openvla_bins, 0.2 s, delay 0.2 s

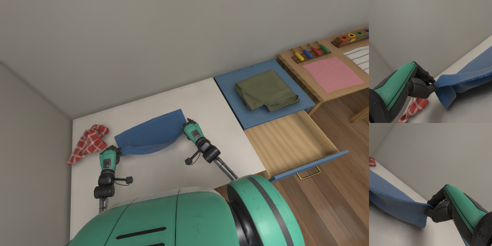R -1 37 924, -30 -9 95, -46 -86 -23, 0, tips 17 36 125, 22 49 125, 5 48 126, -12 47 121, -28 88 110. L -337 142 893, -3 -19 98, 16 97 19, 1, tips 19 -37 125, 22 -54 127, 1 -51 126, -13 -47 122, -28 -49 109. Base. Camera 1714, -9 -51 -86

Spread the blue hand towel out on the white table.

134 148 127 125 129 127 0 128 128 128 128 128 128 128 128 128 128 128 128 128 128 128 134 148 127 125 128 128 0 128 128 128 128 128 128 128 128 128 128 128 128 128 128 128 128 128 128
